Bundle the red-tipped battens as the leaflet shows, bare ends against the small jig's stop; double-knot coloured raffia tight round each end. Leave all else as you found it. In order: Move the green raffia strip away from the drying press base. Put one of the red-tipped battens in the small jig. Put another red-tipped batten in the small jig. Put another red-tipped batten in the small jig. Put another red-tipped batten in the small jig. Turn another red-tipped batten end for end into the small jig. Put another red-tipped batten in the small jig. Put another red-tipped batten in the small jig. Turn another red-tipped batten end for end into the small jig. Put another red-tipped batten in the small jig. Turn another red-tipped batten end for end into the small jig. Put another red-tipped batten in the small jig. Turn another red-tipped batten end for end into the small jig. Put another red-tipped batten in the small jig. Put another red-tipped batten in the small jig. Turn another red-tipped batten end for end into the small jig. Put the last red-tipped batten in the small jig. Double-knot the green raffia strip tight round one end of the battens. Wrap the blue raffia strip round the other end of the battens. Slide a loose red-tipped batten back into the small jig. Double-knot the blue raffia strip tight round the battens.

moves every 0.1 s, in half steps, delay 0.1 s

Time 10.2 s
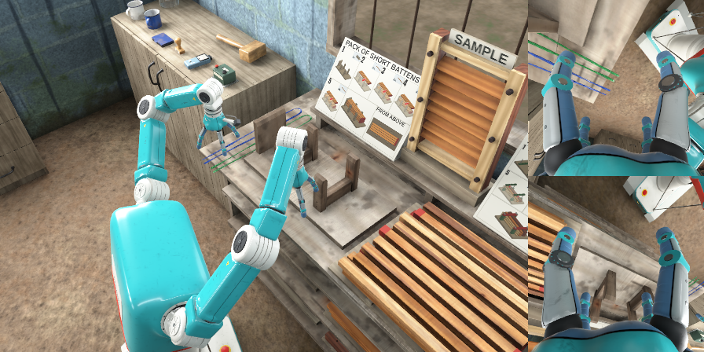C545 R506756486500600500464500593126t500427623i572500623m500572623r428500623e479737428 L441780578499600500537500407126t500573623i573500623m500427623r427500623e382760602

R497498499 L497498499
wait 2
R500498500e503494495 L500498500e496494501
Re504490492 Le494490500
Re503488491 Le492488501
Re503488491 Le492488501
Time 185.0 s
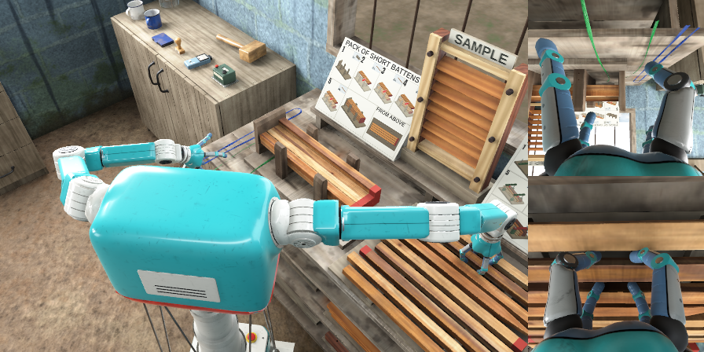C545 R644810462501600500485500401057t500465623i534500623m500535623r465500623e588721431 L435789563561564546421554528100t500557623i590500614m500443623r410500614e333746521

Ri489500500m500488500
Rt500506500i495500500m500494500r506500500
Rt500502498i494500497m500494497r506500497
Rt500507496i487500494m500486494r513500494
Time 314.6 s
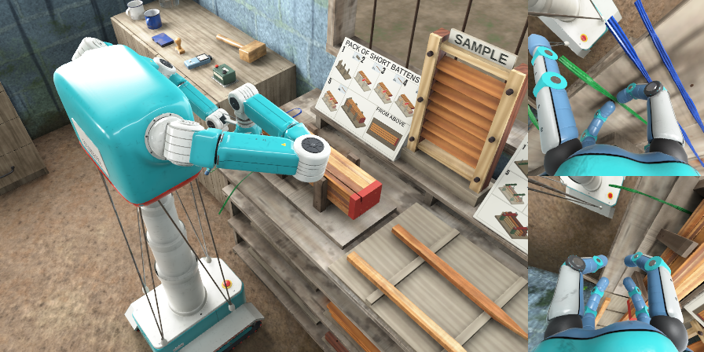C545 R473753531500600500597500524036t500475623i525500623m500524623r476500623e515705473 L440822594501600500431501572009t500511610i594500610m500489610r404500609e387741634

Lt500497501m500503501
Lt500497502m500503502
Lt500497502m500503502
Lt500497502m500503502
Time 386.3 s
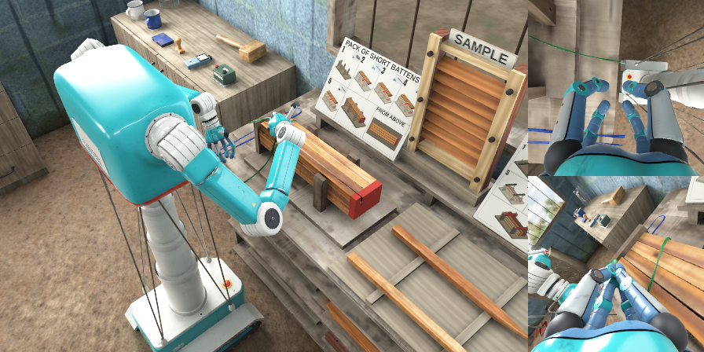C545 R492760580475537589519592466000t500494626i505500627m500506628r495500627e482757467 L445798573526590466489467406031t500522623i522500623m500478623r478500623e370751633

R499498498 L540520468509514516500
L534518474509512514500
L518508486
L504500494
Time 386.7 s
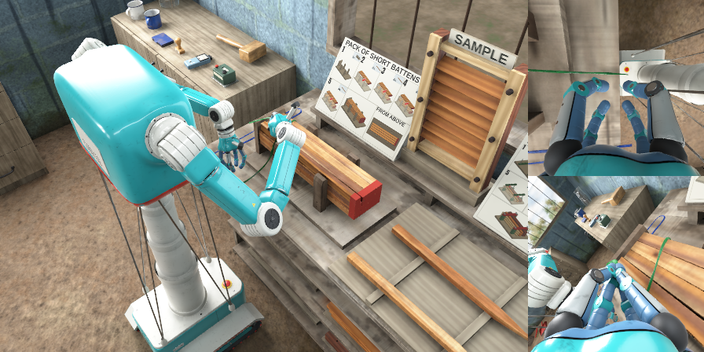C545 R493760580475537589519592467000t500494626i505500627m500506628r495500627e482757467 L453802568513594470485472405031t500522623i522500623m500478623r478500623e386749625

hold
L497498499500500500500
L501500497
L512508498502500506500
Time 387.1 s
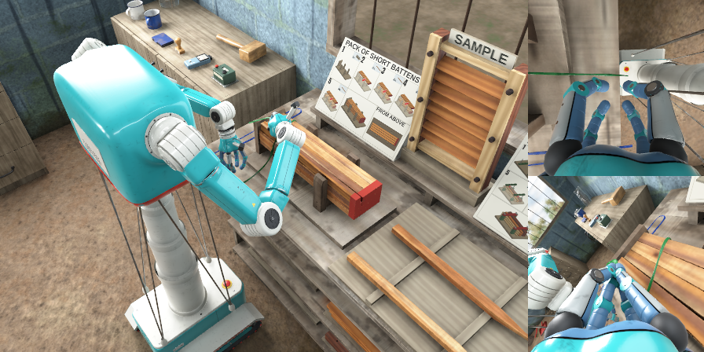C545 R492760580475537589519592467000t500494626i505500627m500506628r495500627e482757467 L453803567512595470484472405031t500522623i522500623m500478623r478500623e388749624

L521516500503502510500
L527520498502502512500
L527520498502502512500
L525518498504502511500
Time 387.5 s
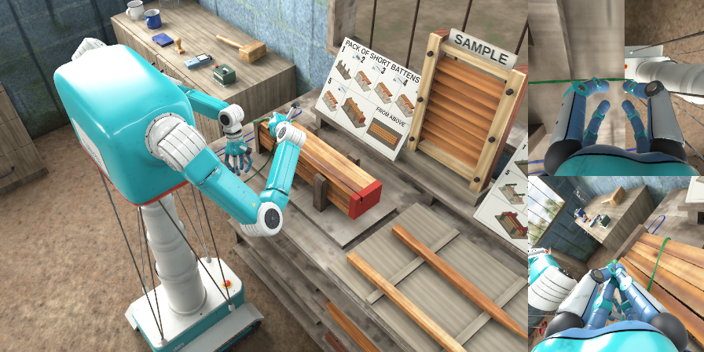C545 R493760580475537589519592467000t500494626i505500627m500506628r495500627e482757467 L458807567504596471485472405031t500522623i522500623m500478623r478500623e393748620

L521516500503502510500
hold
L504500499
hold
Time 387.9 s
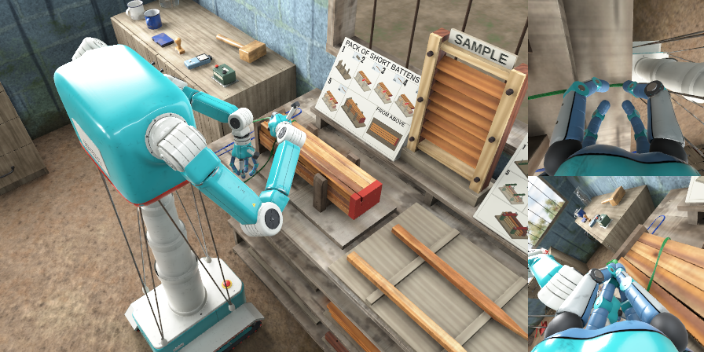C545 R493760580475537589519592467000t500494626i505500627m500506628r495500627e482757467 L461810567498596473486473405031t500522623i522500623m500478623r478500623e399746614

hold
L512500505506500500500t500496500i496500500m500504500r504500500
L523504512511498501500t500497499i496500499m500504499r504500499
L527508512511498501500t500493497i490500496m500510496r511500496
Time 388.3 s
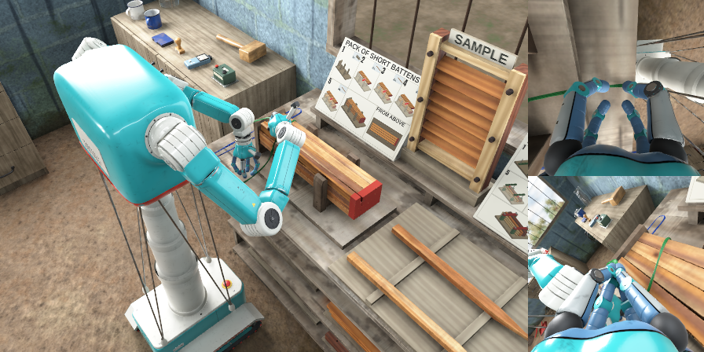C545 R492760580475537589519592467000t500494626i505500627m500506628r495500627e482757467 L463811568499597476486476404027t500520623i521500623m500479623r479500623e400746614

L527512512510500499500t500499499i498500499m500502499r502500499
L520520508508500499500t500495498i493500497m500507497r507500497
L513524506506498500500t500501502i502500502m500498502r498500502
L508522504t500499500i498500500m500502500r502500500
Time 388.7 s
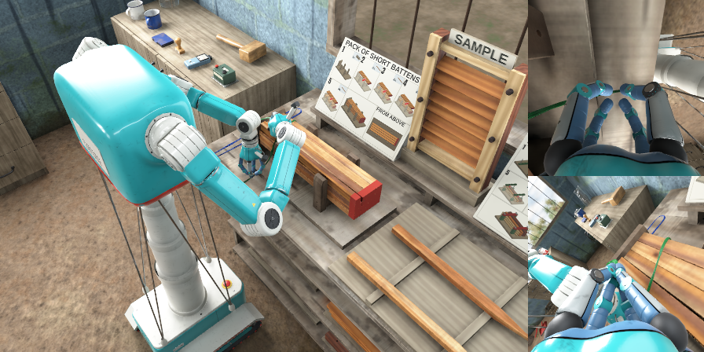C545 R493760580475537589519592467000t500494626i505500627m500506628r495500627e482757467 L469815570498598482487482403017t500516621i514500621m500486621r486500621e405743609

L505518503504500499500t500502502i503500503m500496503r497500503
L503518501t500498499i496500499m500500501r504500499
Lt500493497i490500495m500505498r511500495
Lt500501501i504500502m500491505r498500501
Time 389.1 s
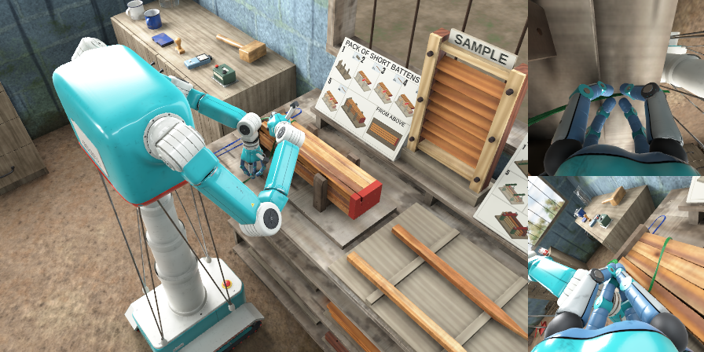C545 R492760580475537589519592467000t500494626i505500627m500506628r495500627e482757467 L469816571500599486487486402011t500516622i513500621m500491619r486500622e407743606

Lt500503502i507500503m500487507
R500498500 Li510500504m500483508
Li509500503m500482507r496500501
Li509500503m500481507
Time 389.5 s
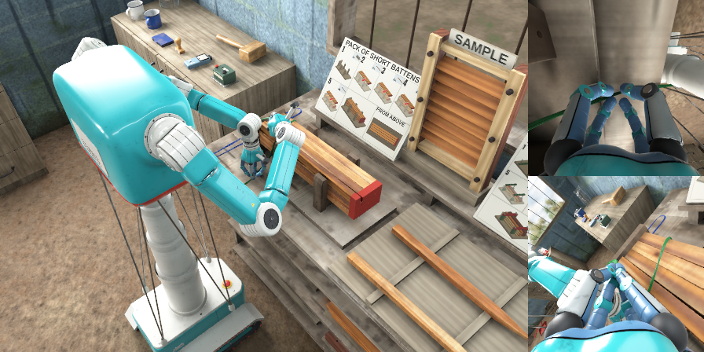C545 R492760580475537589519592467000t500494626i505500627m500506628r495500627e482757467 L470816570500599486487486402012t500517623i514500622m500492620r484500623e407743606

L499512504t500503500i512500503m500476506r496500500
L499506504496500501500i513500503m500474506r496500500
L498498507496500499500t500503500i512500502m500473505
L500490513497500497500i510500502m500474505
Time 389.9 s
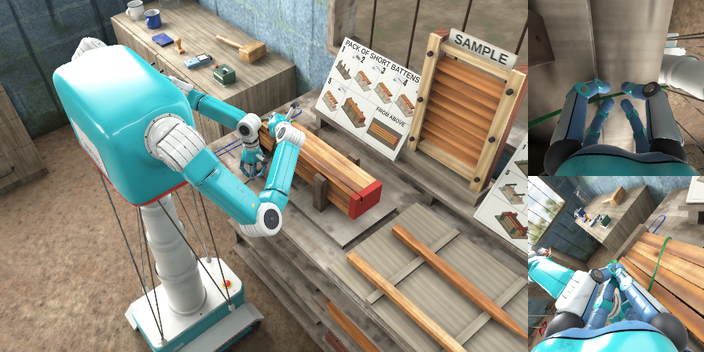C545 R492760580475537589519592467000t500494626i505500627m500506628r495500627e482757467 L469816569500599484487485402021t500520623i521500624m500485622r480500623e406743606

L500482515498500492500m500477503e490496528
L505478515501498489500i503500500e489496531
L510476518500498487500i498500499
L514474518501498485500i494500499
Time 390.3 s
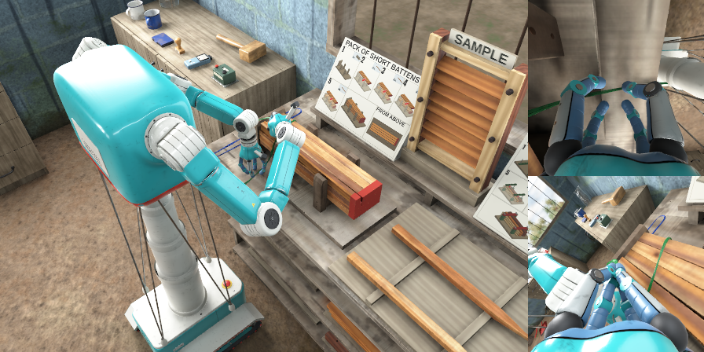C545 R492760580475537589519592467000t500494626i505500627m500506628r495500627e482757467 L469813570505599484486485402032t500521623i528500625m500476624r479500623e404743611

L510478511501498485500i493500499m500504500
L504484507499498490500i495500499m500514498
L501492502m500516498
Lm500511498
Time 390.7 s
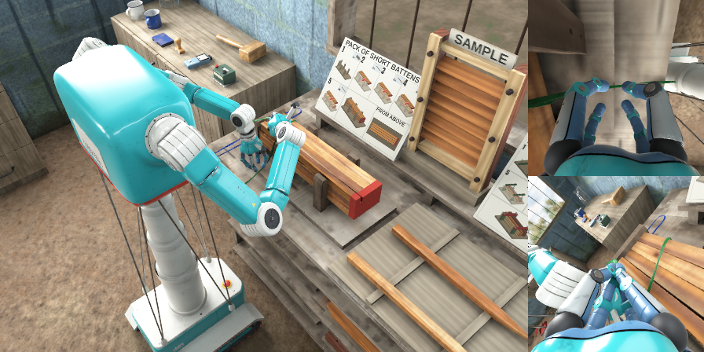C545 R492760580475537589519592467000t500494626i505500627m500506628r495500627e482757467 L472808574515598484486486402037t500521623i522500624m500471625r479500623e402743616

Lm500506499
Lm500503499
hold
L504498501503500497500
L516496505506498494500
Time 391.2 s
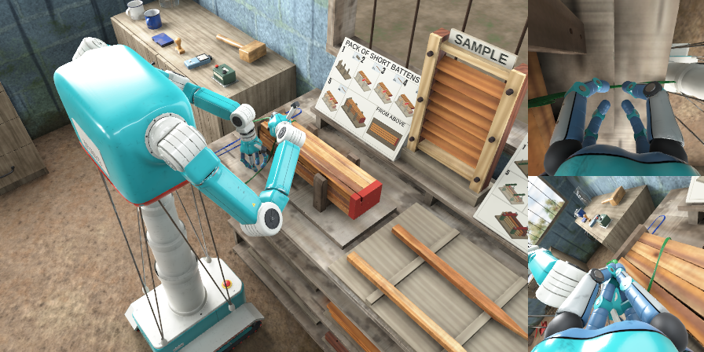C545 R492760580475537589519592467000t500494626i505500627m500506628r495500627e482757467 L472809574515598484486486402029t500521623i521500623m500479623r479500623e402743616

L523498507508498493500
L524504509506498494500
L520510510505498496500
L516510510
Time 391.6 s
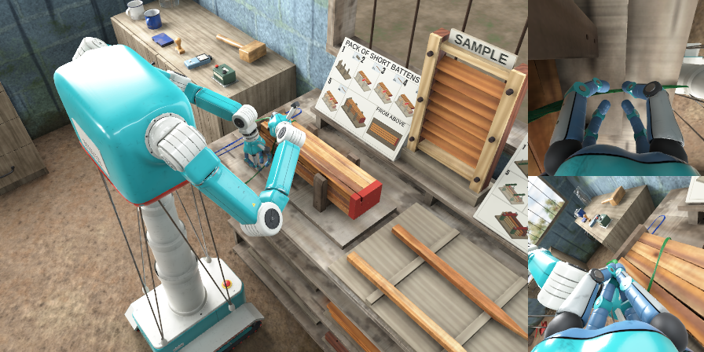C545 R492760580475537589519592467000t500494626i505500627m500506628r495500627e482757467 L477809575519597489487491401028t500521623i521500623m500479623r479500623e404742614

L508508506501500497500
L503502501
hold
hold
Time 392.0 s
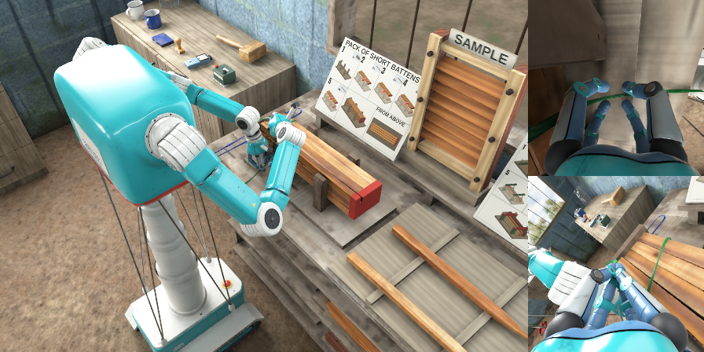C545 R492760580475537589519592467000t500494626i505500627m500506628r495500627e482757467 L479811577521597490487493401028t500521623i521500623m500479623r479500623e405742612

Lt500495500i495500500m500505500r505500500
hold
Lt500495500i495500500m500505500r505500500
Lt500495500i494500500m500505500r505500500
Lt500495500i494500500m500505500r505500500
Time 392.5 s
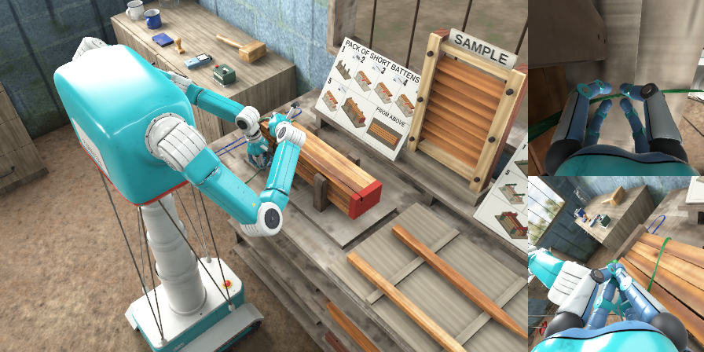C545 R492760580475537589519592467000t500494626i505500627m500506628r495500627e482757467 L479811577521597490487493401020t500516623i517500623m500483623r483500623e405742612

Lt500495500i494500500m500505500r505500500
Lt500495500i494500500m500506500r506500500
Lt500495500i494500500m500506500r506500500
Lt500495500i494500500m500506500r506500500
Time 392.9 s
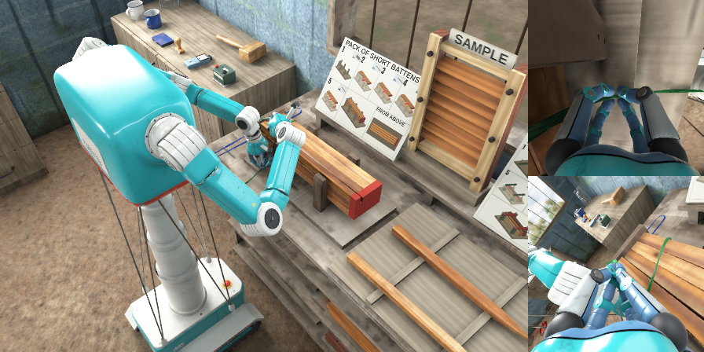C545 R492760580475537589519592467000t500494626i505500627m500506628r495500627e482757467 L479811577521597490487493401010t500511623i512500624m500488623r488500624e405742612

Lt500494499i493500499m500506499r507500499
Lt500493499i492500501m500507500r509500500
Lt500493498i491500500m500508501r510500500
Lt500492498m500509500r510500499
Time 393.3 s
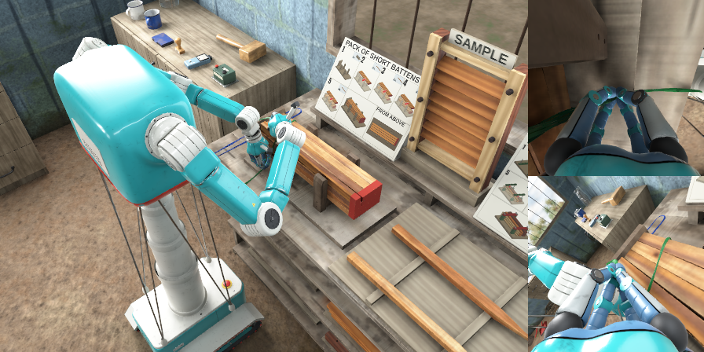C545 R492760580475537589519592467000t500494626i505500627m500506628r495500627e482757467 L479811577521597490487493401001t500507625i507500625m500493624r492500626e405742612

Lt500493497i490500496m500509496r511500496
Li489500496m500509495r511500496
Lt500492496m500510496
Lm500510496
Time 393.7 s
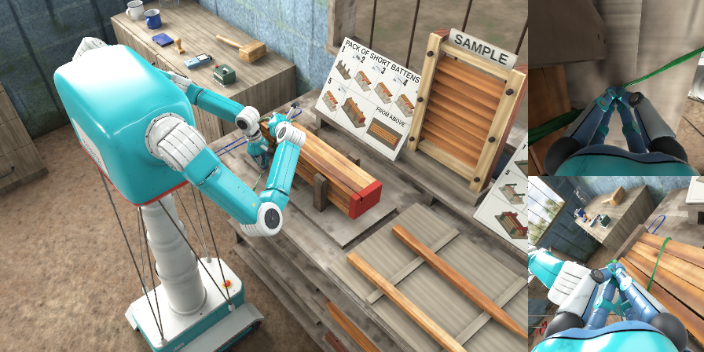C545 R492760580475537589519592467000t500494626i505500627m500506628r495500627e482757467 L479811577521597490487493401000t500506626i506500628m500493627r493500628e405742612

Lr511500495
hold
hold
hold
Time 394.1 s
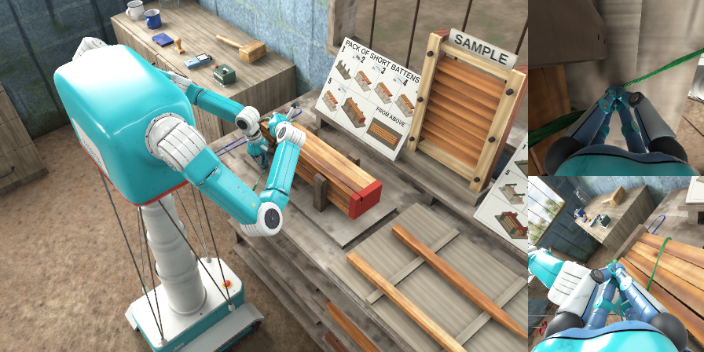C545 R492760580475537589519592467000t500494626i505500627m500506628r495500627e482757467 L479811577521597490487493401000t500506626i506500628m500494628r493500628e405742612

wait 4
R499480503 L486494488497500503500
R499466504 L472488479496502506500
R499474503 L467488477494502508500
L467490477492502509500
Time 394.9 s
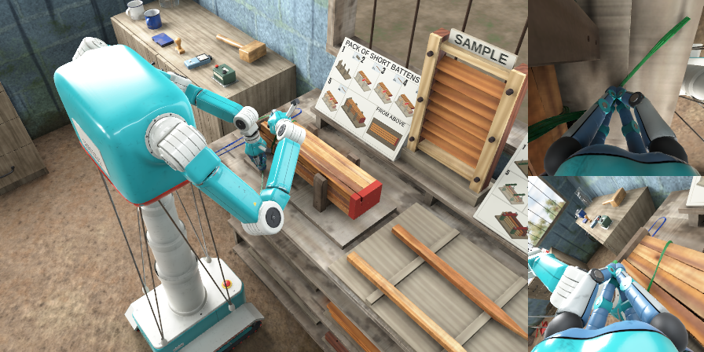C545 R492757581475537589519592467000t500494626i505500627m500506628r495500627e483756468 L476810575519597488487490401000t500506626i506500628m500494628r493500628e403743613

L467490475490504509500e492502509
L467490475490504509500
L467492475490504509500
L467494475489502512500
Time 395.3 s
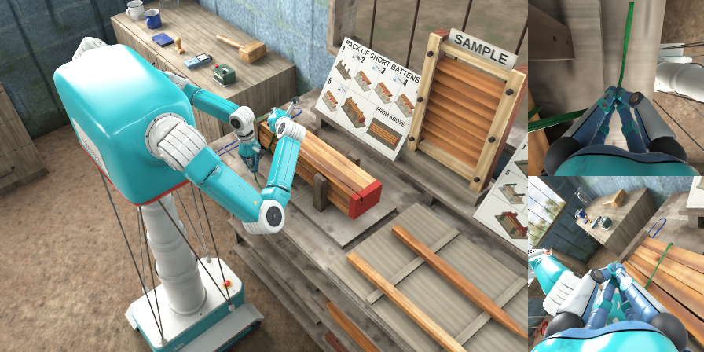C545 R492756581475537589519592467000t500494626i505500627m500506628r495500627e483756468 L469808569512598482485483402000t500506626i506500628m500494628r493500628e401744615

L467494475489502512500
L464494474489504512500
L462498472487504513500
L459500471489504512500
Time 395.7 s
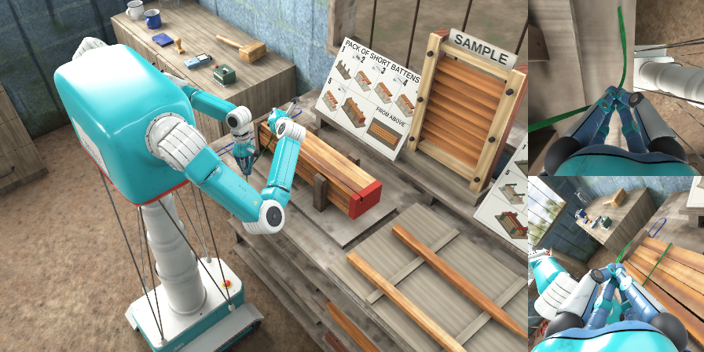C545 R492756581475537589518592466000t500494626i505500627m500507628r495500627e483756468 L463806565504596474485475404000t500505625i507500628m500493628r494500628e399745615

L470504478494504508500
L486502488497502503500t500496498
hold
hold
